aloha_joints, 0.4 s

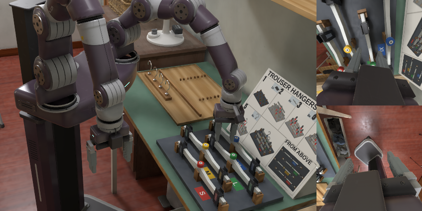R joints 20 6 22 127 0 24 11, 310 -279 211, 0 0 -100, -52 -85 0, 94. L joints -8 43 23 76 0 38 126, 521 126 123, 1 0 -100, 88 48 0, 42. Torso joints 765. Base. Camera 780 -980 931, -36 76 -53, 89 46 6
[-0.133, 0.745, 0.407, 1.323, 0.005, 0.658, 2.196, 0.44, 0.347, 0.111, 0.390, 2.225, 0.005, 0.420, 0.198, 1.00, 0.765, 0.000, 0.000, 0.000]

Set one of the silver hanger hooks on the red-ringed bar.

[-0.066, 0.605, 0.493, 1.498, 0.002, 0.542, 1.815, 0.41, 0.346, 0.110, 0.390, 2.225, 0.004, 0.419, 0.199, 1.00, 0.765, 0.000, 0.000, 0.000]
